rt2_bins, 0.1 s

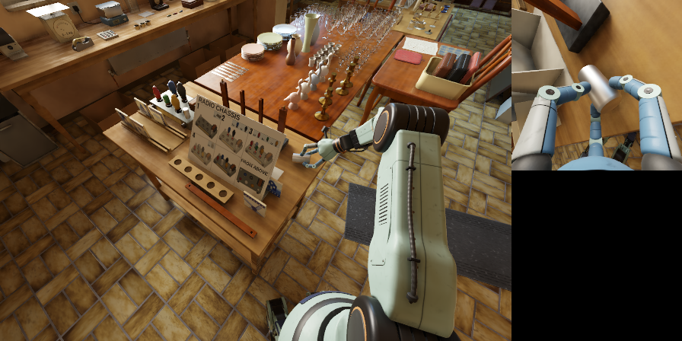R 604 -104 50, 31 63 -71, -31 -64 -70, 36, tips 0 -18 144, 27 14 146, -27 13 146. Base. Camera 44 200 769, 58 -8 -81, -14 -99 0

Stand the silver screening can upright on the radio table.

0 128 128 138 128 128 128 217 128 128 128 127 127 127 129 128 128 128 128 128
